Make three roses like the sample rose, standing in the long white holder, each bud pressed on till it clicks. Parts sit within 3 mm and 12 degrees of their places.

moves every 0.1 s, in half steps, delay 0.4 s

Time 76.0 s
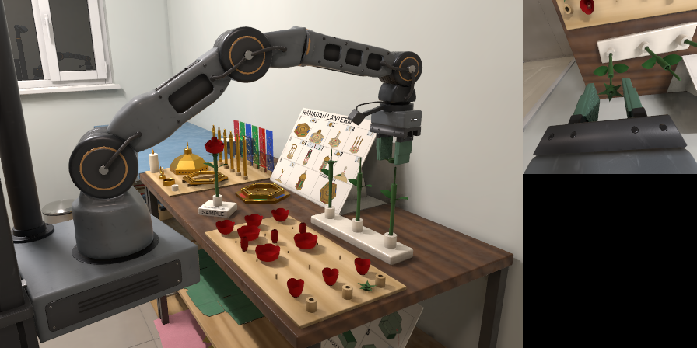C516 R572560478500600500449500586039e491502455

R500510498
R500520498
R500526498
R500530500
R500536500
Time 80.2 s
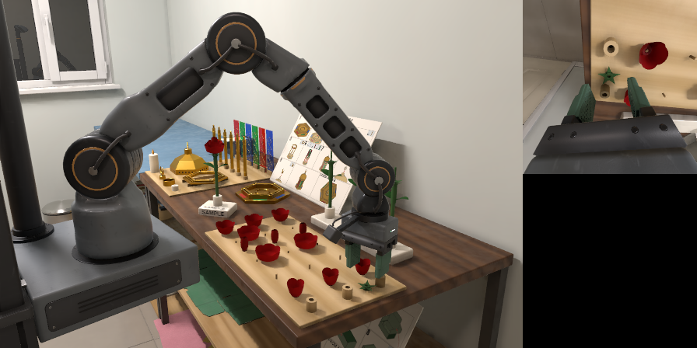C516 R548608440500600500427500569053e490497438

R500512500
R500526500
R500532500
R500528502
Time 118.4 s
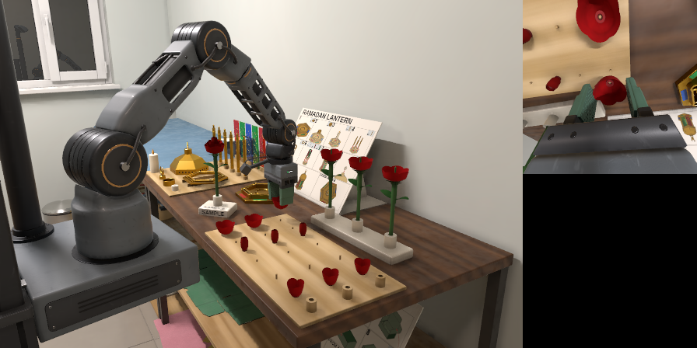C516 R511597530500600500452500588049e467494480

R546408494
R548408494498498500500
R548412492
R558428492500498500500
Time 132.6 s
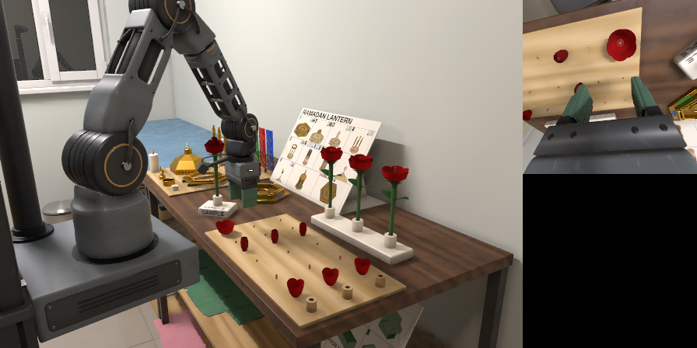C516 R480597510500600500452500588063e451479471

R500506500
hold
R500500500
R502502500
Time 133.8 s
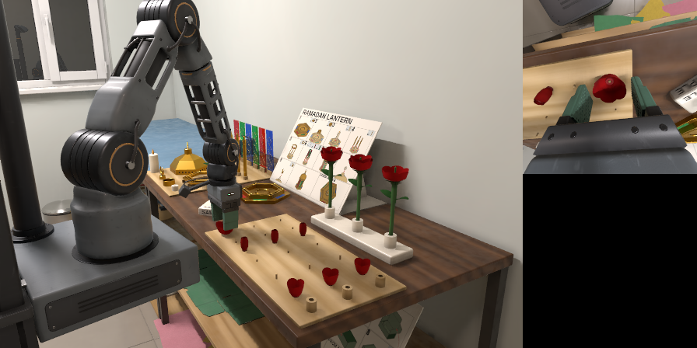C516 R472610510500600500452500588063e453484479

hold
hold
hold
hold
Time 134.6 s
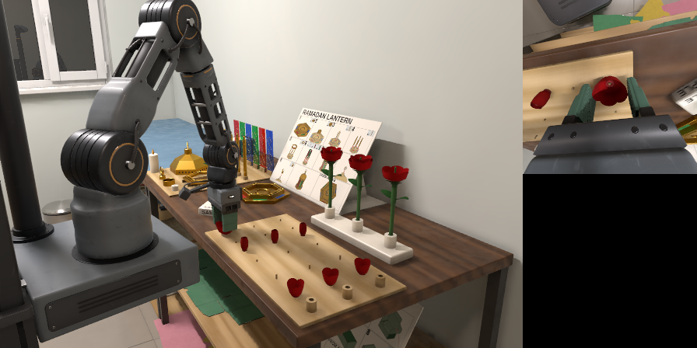C516 R472611510500600501452499588050e453484479

R504476498
R516470495
R530470489
R555462482
R573454477
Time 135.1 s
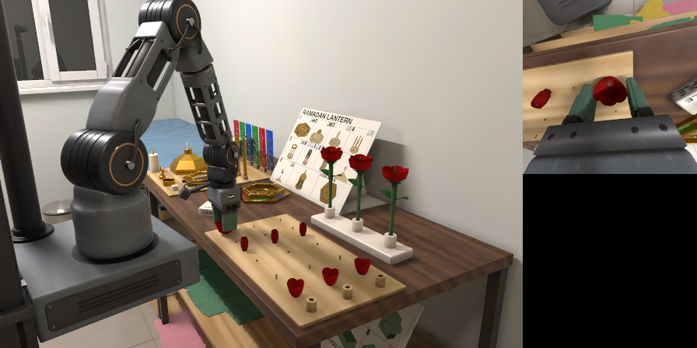C516 R472609510500600501452499588049e452483477

R583446473498498500500
R587444471
R587444471
R587444471
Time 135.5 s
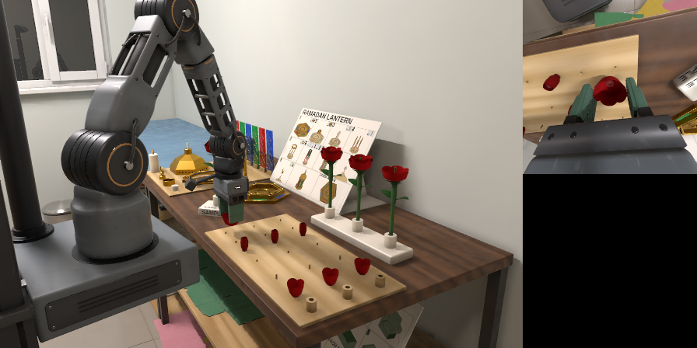C516 R481602508500600501452499588049e454480470

R587444471500498498500
R589444473
R589444473
R587446471
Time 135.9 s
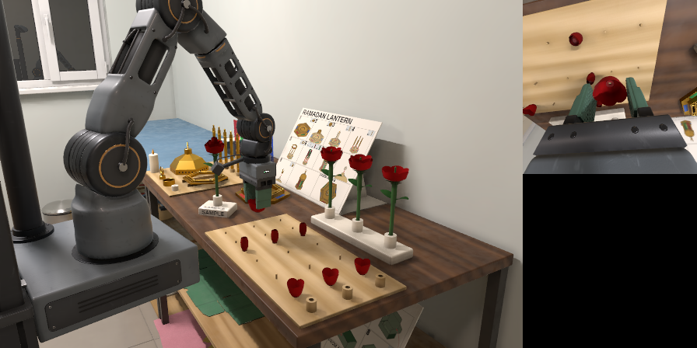C516 R499590502499600500451499587049e457477462

R587446471
R587444471498498500500
R587444473
R587446473
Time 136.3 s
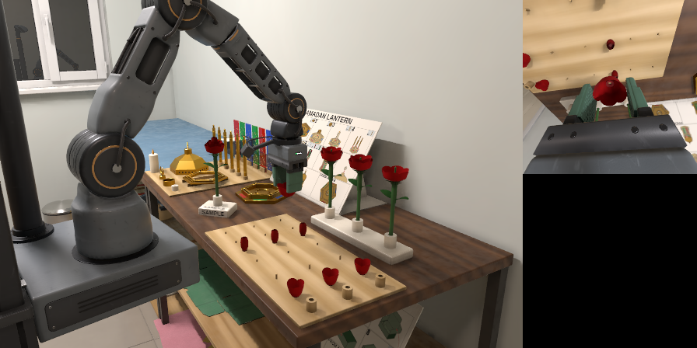C516 R518578496500600501450499587049e461478458

R589452471500498498500
R593458470
R595466470
R597474470
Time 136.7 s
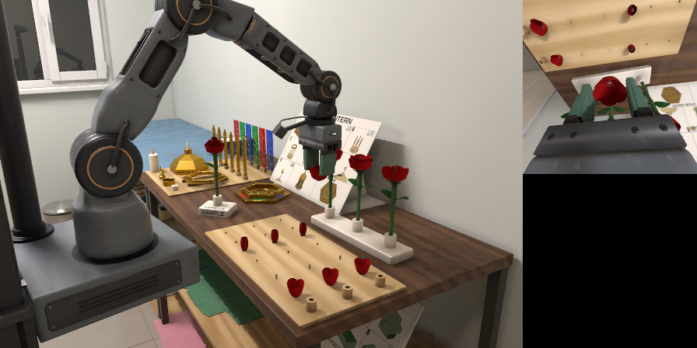C516 R536566490499600500449500586049e468481456

R591484472
R583492475
R561496482
R536500489
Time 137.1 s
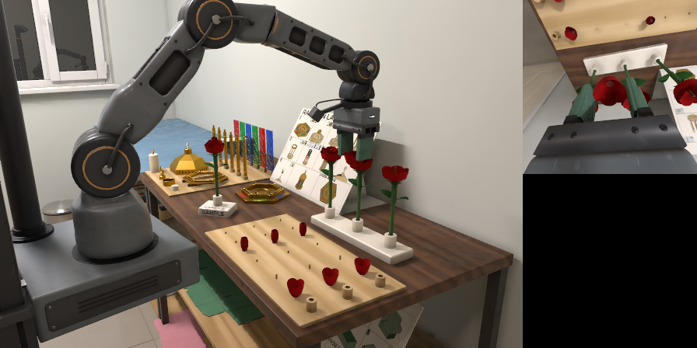C516 R556558484500600500449500586049e480490455

R516500495
hold
hold
hold
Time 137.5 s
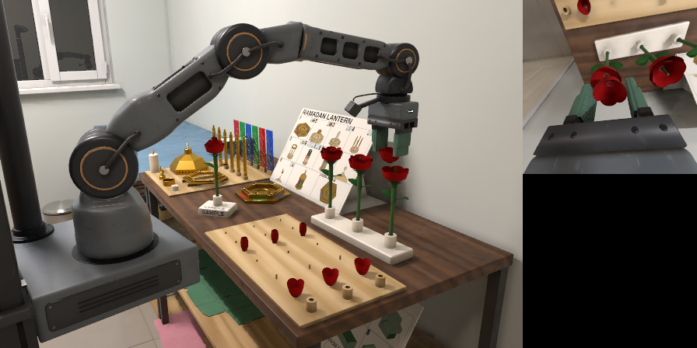C516 R571556479500600500449500586049e490502455

R498508502
R500520502
R500528502
R500532500
R500532500
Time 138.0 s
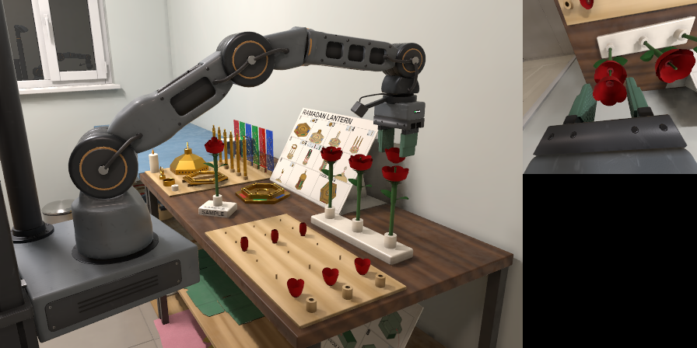C516 R572556478500600500449500586049e491503455

R500528500
R500518500
hold
hold
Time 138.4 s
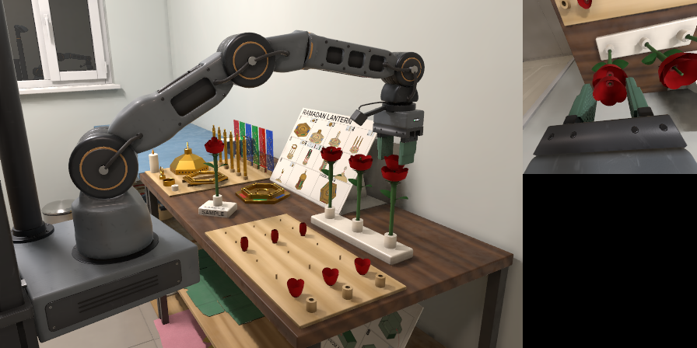C516 R572562479500600500449500586049e491503455

hold
R500500500500498500511
hold
hold
hold
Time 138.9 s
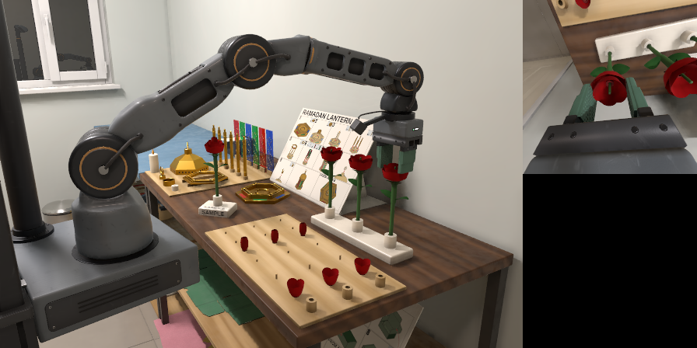C516 R572565479500600500449500586049e492504455

hold
hold
hold
hold
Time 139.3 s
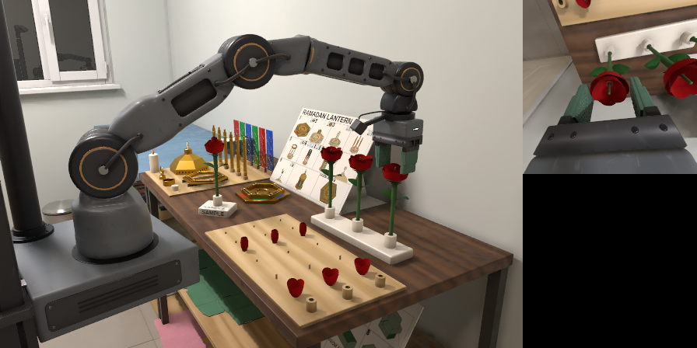C516 R572565479500600500448500585060e492504455

R498488498
R494480494
R479480477500502500500
R464488461500502500486
R448500442
R441518434500502500500
R446548442
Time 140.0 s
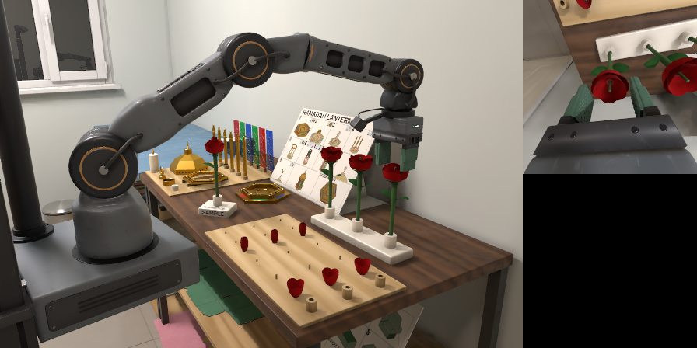C516 R571563478500600500448500585060e489500454

R460574456498502502500
R471592467498502502500
R475600471
R477602475500502500500
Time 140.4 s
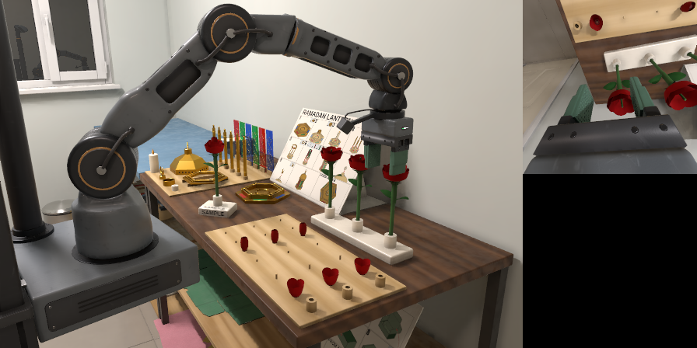C516 R560565466501600501450500586051e481488448

R479600477500502500500
R481594479500502500500
R485582483500502500500
R492558492
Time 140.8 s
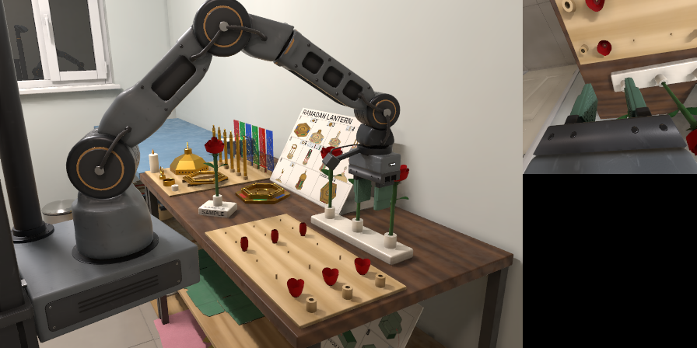C516 R554584459500600500451500587046e483491446

R498536498
R500516500
hold
hold
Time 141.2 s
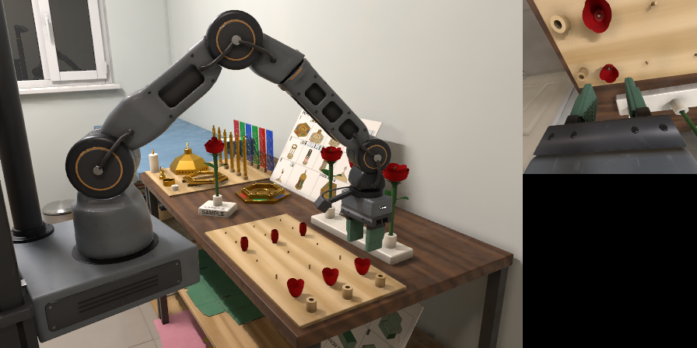C516 R550603455500600500452500588046e489497445

R500508500
R498516500
R500520502
R500518502
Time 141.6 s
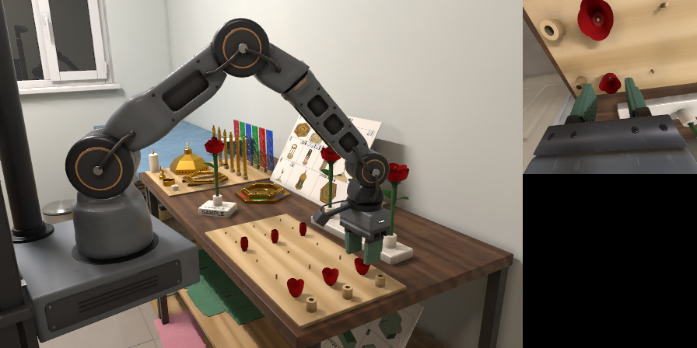C516 R550606455500600500452500588046e489498446

hold
R500504500
hold
R500500500500500500484
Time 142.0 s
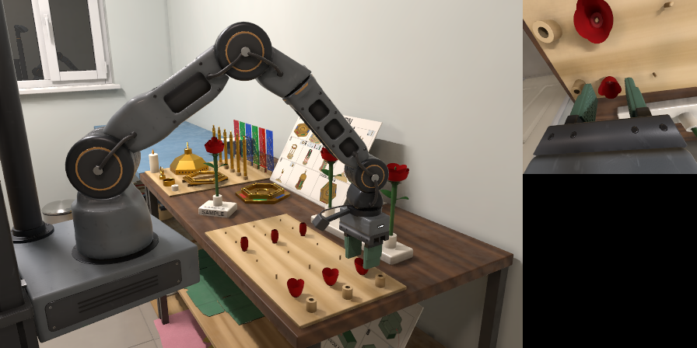C516 R550610455500600500452500588046e491500446

hold
hold
hold
hold
hold
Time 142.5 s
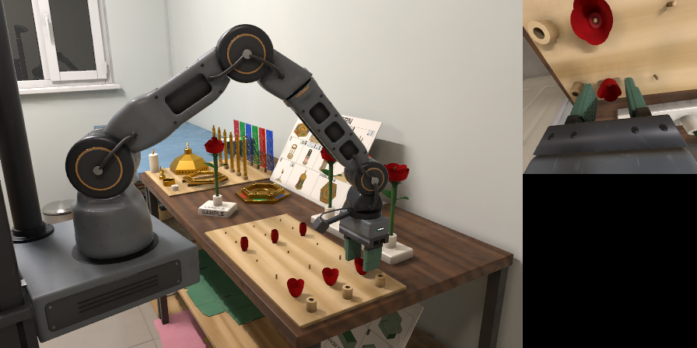C516 R550611455500600500452500588042e491500446

hold
R500500500500500500495
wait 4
R500488500
R500474500
R506452506
R512432512
R517414519
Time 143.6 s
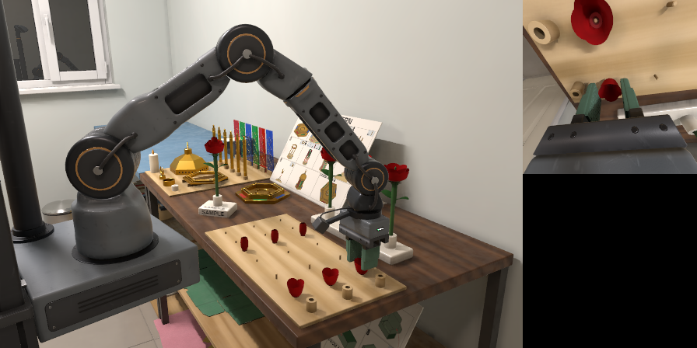C516 R550611455500600500452500588034e491500446

R519406521500498500500
R519402523
R519400523500498502500
R521400523
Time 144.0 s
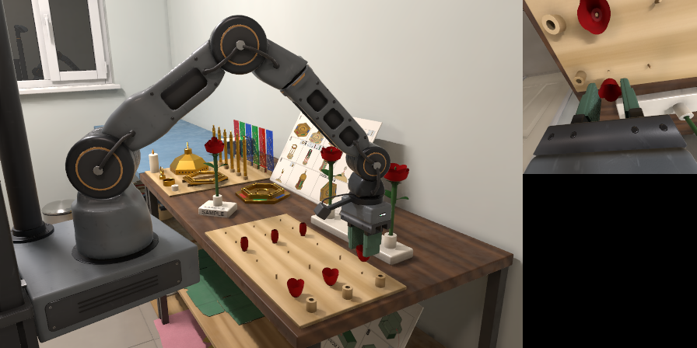C516 R552599457500600500452500588034e486494446

R521402523500498500500
R521404523
R525408527500498500500
R536430539
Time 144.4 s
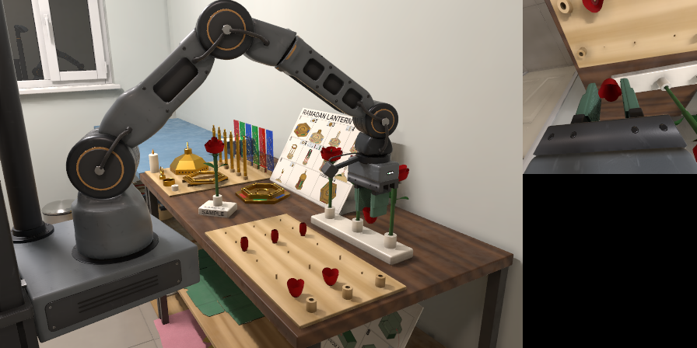C516 R556578461500600500451500587034e481489447

R548454550500498500500
R550480554
R546496550502498500500
R533510533
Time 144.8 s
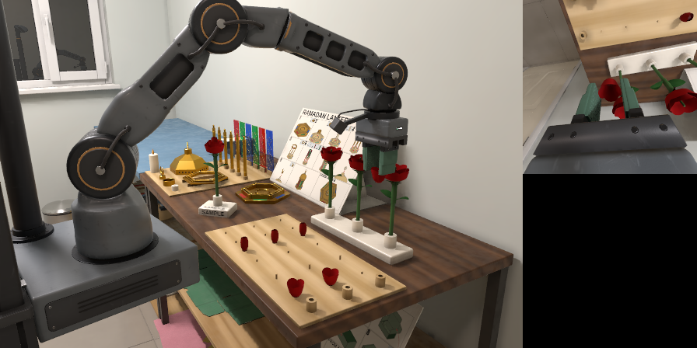C516 R561558467500600500450500586034e481490449

R517514519
hold
R500502502
hold
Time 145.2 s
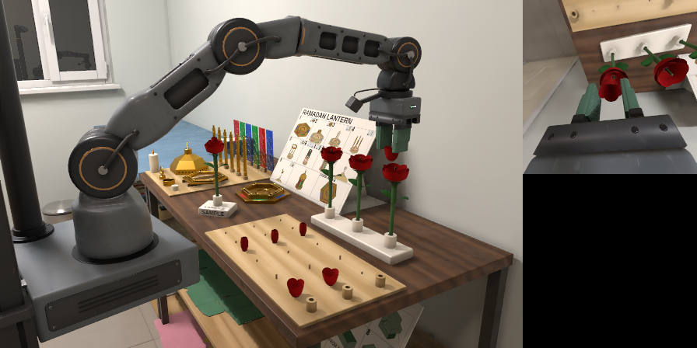C516 R571554477500600500448500586034e490501454

hold
R502510500
R502520498
R502528498
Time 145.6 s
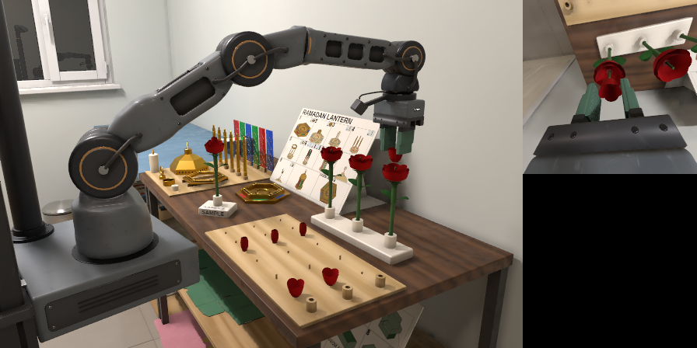C516 R572555479500600501448499586034e491503455

R502528500
R500528500
R500526500498500500500
R500516500
hold
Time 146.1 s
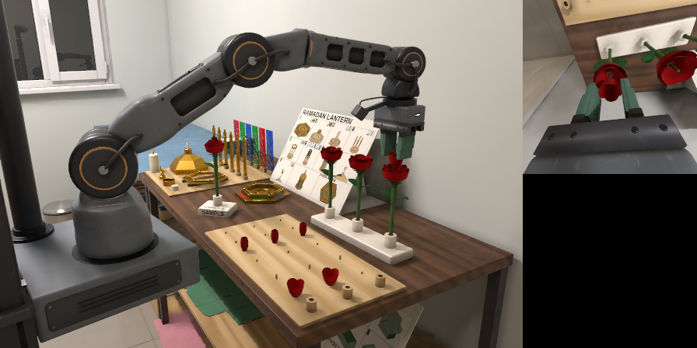C516 R572559478500600501448499586034e491503455

hold
hold
R500500500500500500511
hold
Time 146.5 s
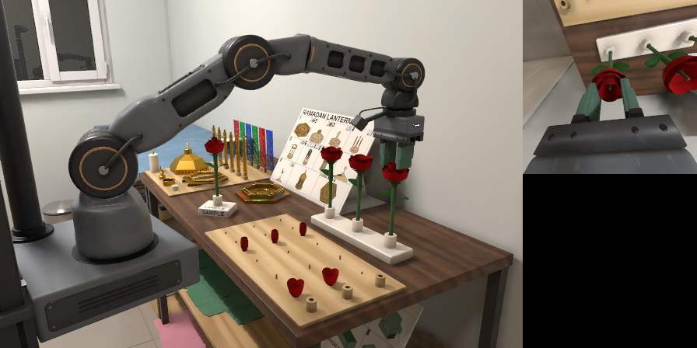C516 R572564479500600500448500586034e492504455

hold
hold
hold
hold
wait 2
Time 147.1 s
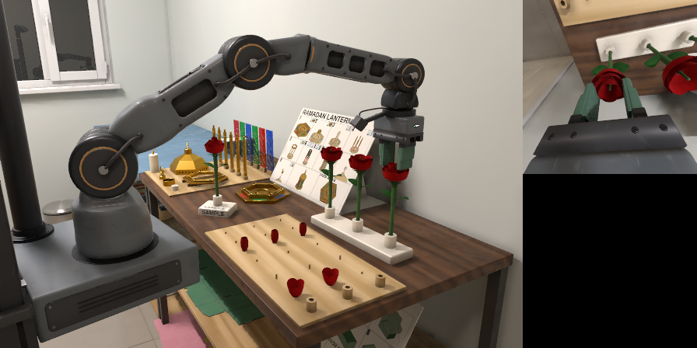C516 R572564479500600500448500586045e492504455

R498490498
R494480494
R479480481
R461492466
R446514456500502500500
R438538450
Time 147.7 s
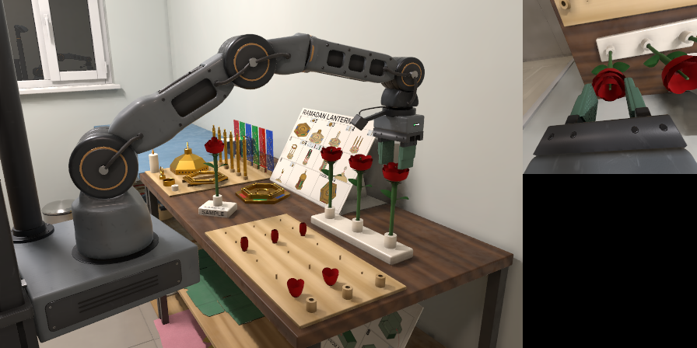C516 R572562478500600500448500586045e491503455

R438558448500502500500
R440568450
R442572452500502502500
R442572452
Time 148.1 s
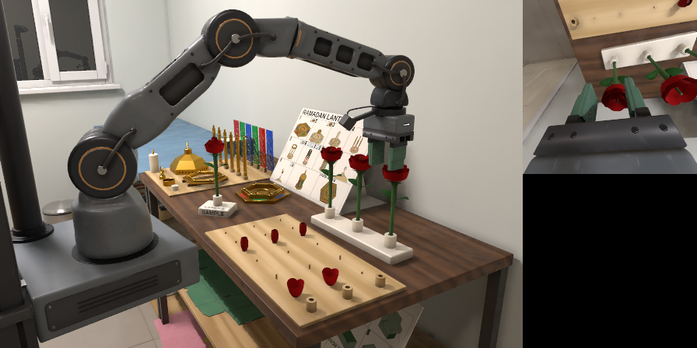C516 R562565470500600500449500586045e482491450

R442574452500502500500
R442572452500502500500
R442572452
R446572454500502500500
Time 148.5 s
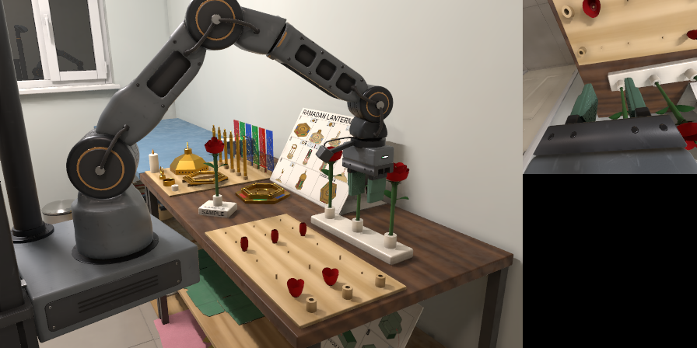C516 R549580459500600500450500587045e478486446

R452570460
R461566468
R479550481
R492534494
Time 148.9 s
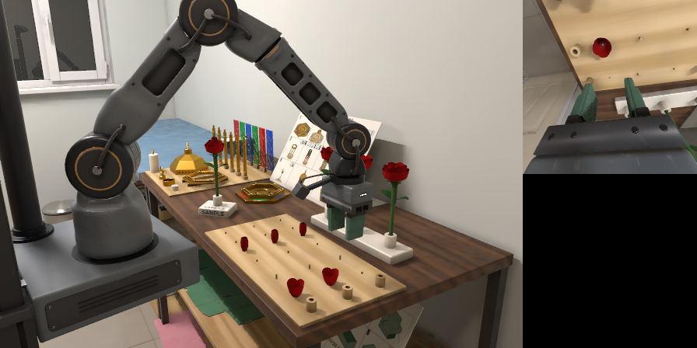C516 R537595449500600500451500587045e477485442

R498516500
R500504500
hold
hold
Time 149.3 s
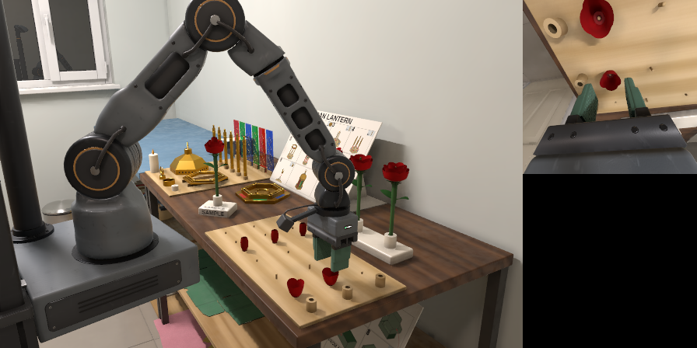C516 R531606445500600500452500588045e481488440

R500508500
R500516502
R500520502
R500518500500502500500
hold
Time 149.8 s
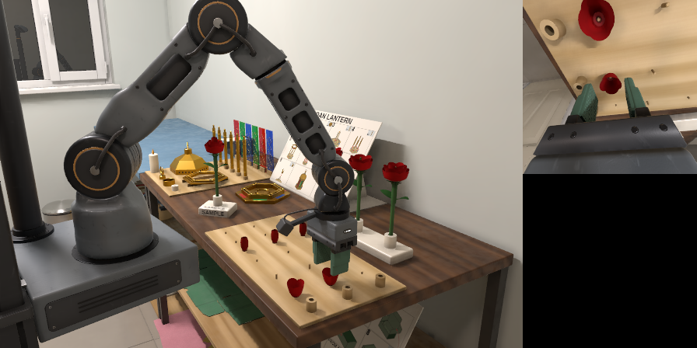C516 R531607445500600500452500588045e481488440

R500504500
hold
R500500500500500500485
hold
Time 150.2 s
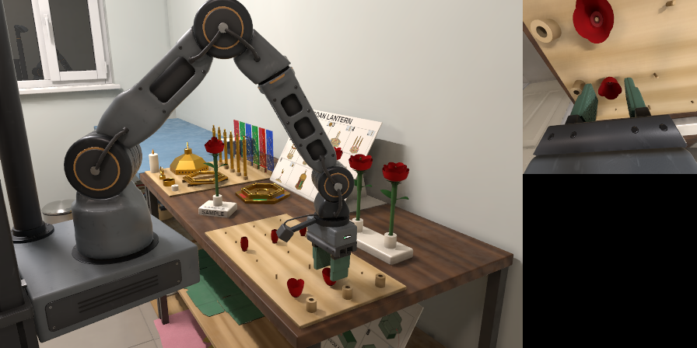C516 R531610445500600500452500588045e484490441

hold
hold
hold
hold
hold
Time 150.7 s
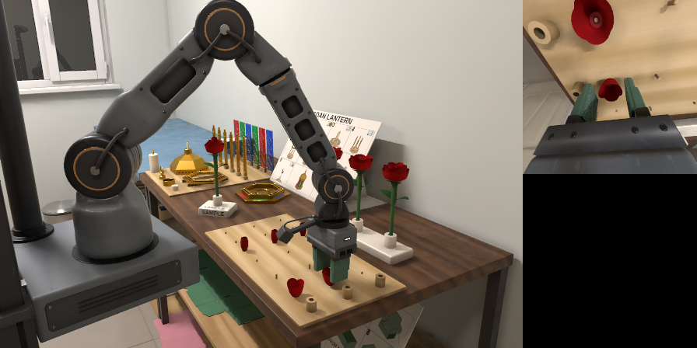C516 R531611445500600500452500588036e484490441

R500500500498500500495
hold
hold
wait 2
R500488500
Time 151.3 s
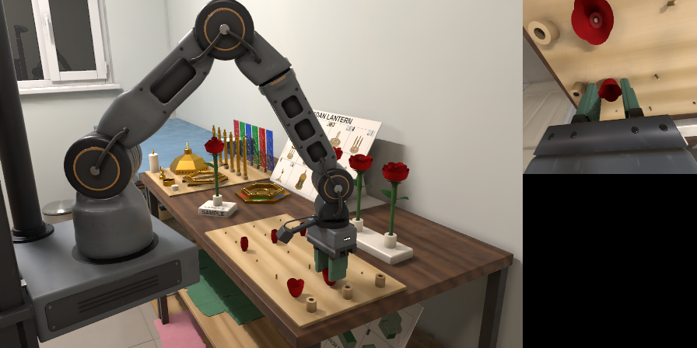C516 R531611445500600500453500588034e484490441

R500476502
R507464514
R515456531500498500500
R522442549
R528428561
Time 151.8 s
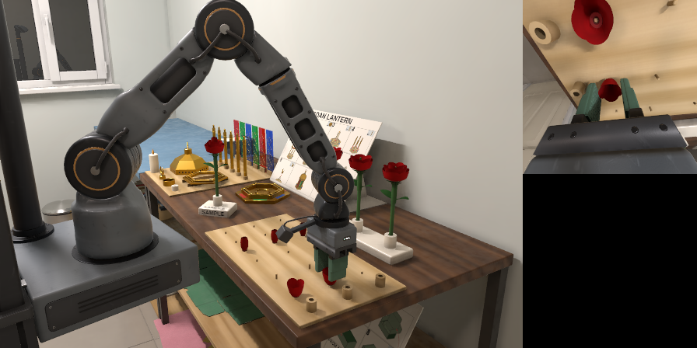C516 R531609445500600500453500588034e482489441

R531422567502498500500
R533422569
R533422569
R531420569500498500500
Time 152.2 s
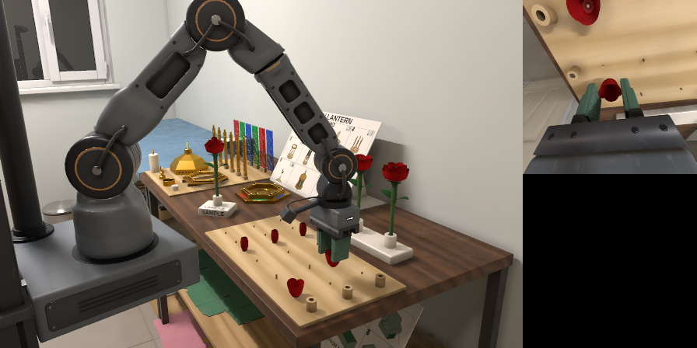C516 R535598452500600499452501588034e477485445

R531422569
R531422569
R533422569
R533424569500498500500
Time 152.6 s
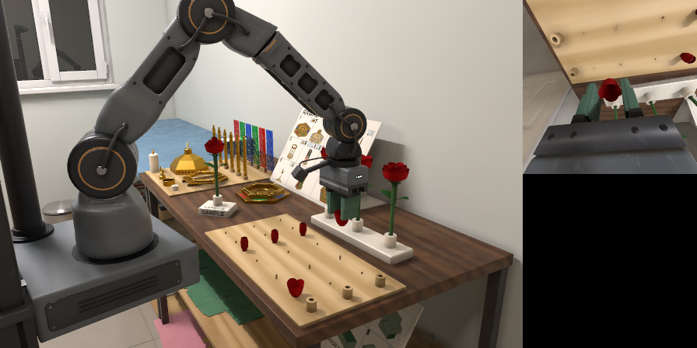C516 R542582467500600500451500587034e474483449

R535430573
R535442577
R535464575502498500500
R533488567
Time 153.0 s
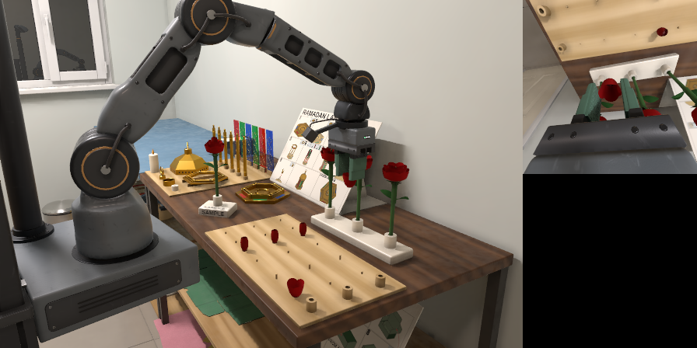C516 R549565482500600500450500587034e475485455

R524506547
R513512525500500500500
R504508510
hold
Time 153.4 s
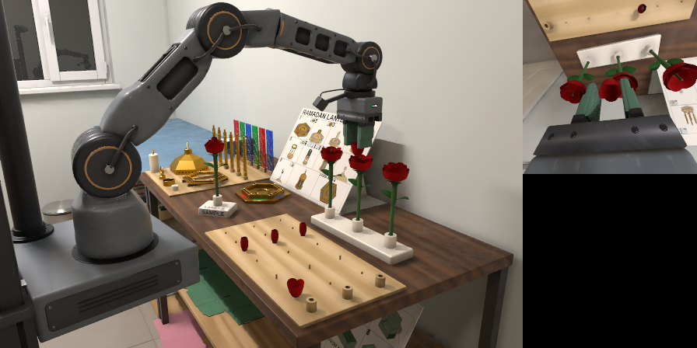C516 R556554497500600500449500586034e481494462

hold
hold
R500508498
R500518498
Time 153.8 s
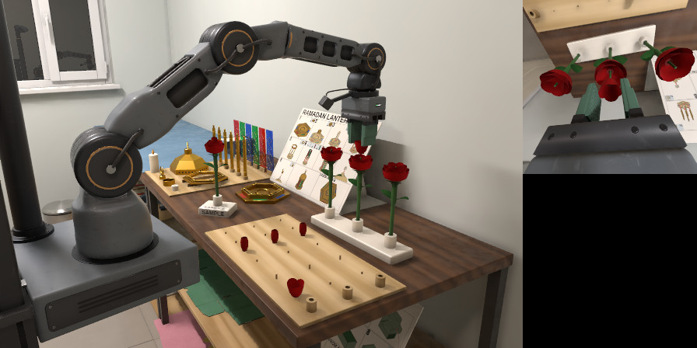C516 R559556502500600500448500586034e483498464

R500526498
R500528500
R500526500
R500524500
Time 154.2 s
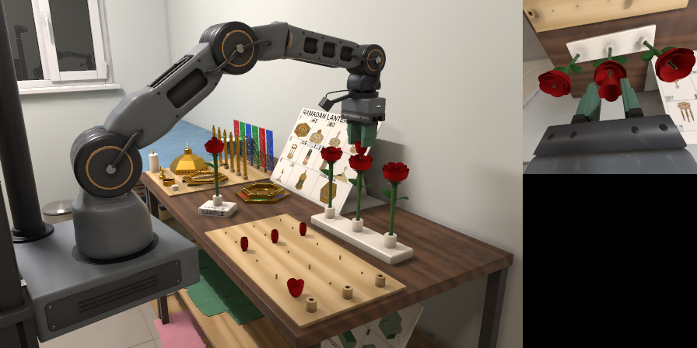C516 R559558502500600500449500586034e483498464

R500514500
hold
hold
R500500500
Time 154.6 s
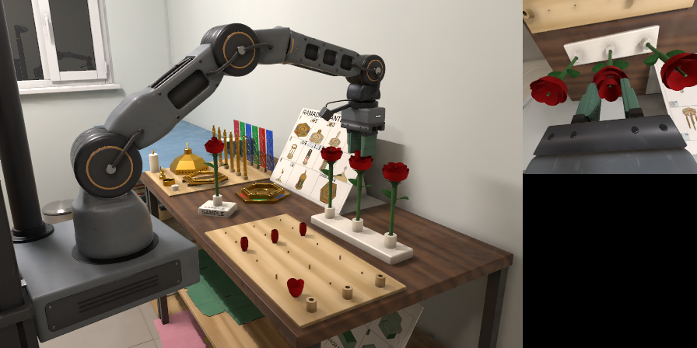C516 R559563502500600500449500586034e484499465

R500500500500500500511
hold
hold
hold
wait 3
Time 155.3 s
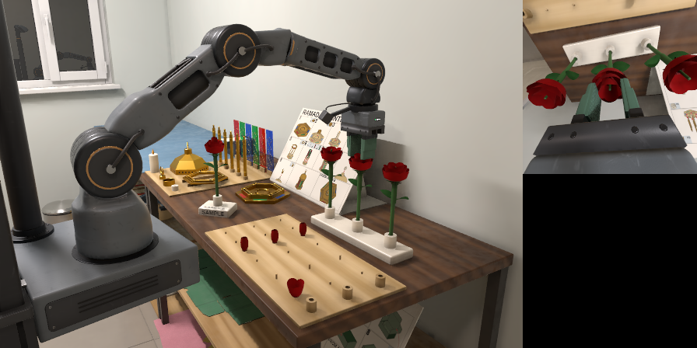C516 R559564502500600500449500586037e484499465

hold
R498490498
R496480492
R485480475
R470488455
R457500434500502500500
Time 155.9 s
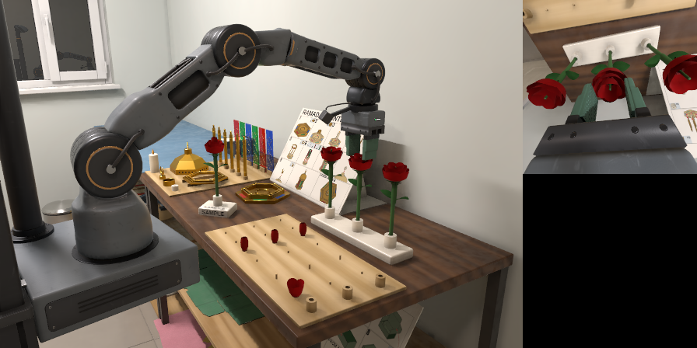C516 R559564502500600500449500586045e484498465

R447512422
R445530420500502500500
R447544422500504500500
R449554424
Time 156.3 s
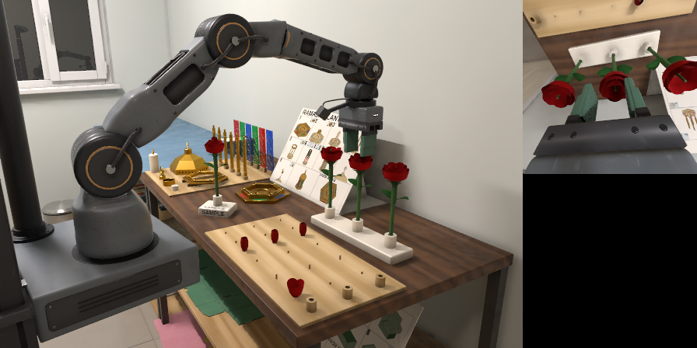C516 R554560496500600500449500586045e478490459

R451556426500502502500
R451556426500502502500
R451556426498504500500
R449556426
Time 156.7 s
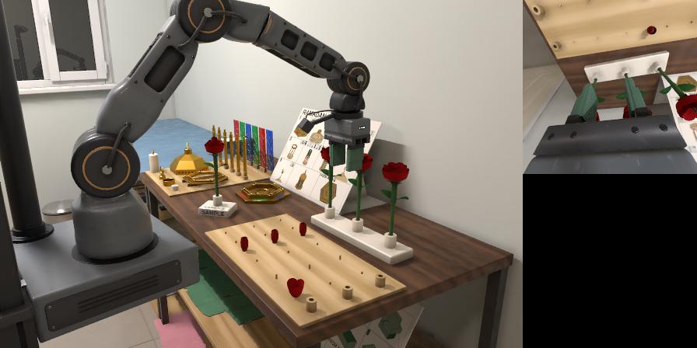C516 R543568479500600500451500587045e470481451

R449556426500502500500
R451556426500502502500
R451556426
R451556426498502500500
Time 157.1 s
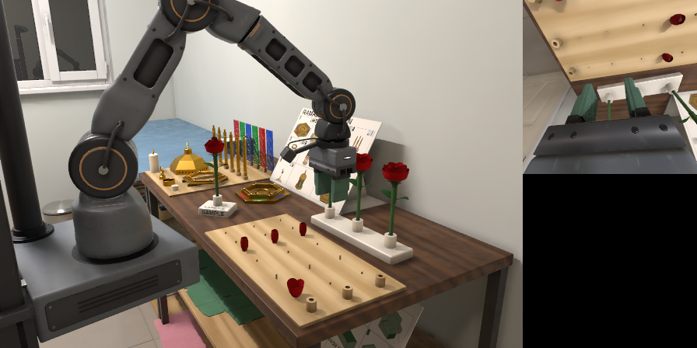C516 R532580463500600500453500588045e466478446

R451556426498504500500
R456556436
R466556451500502500500
R481546471
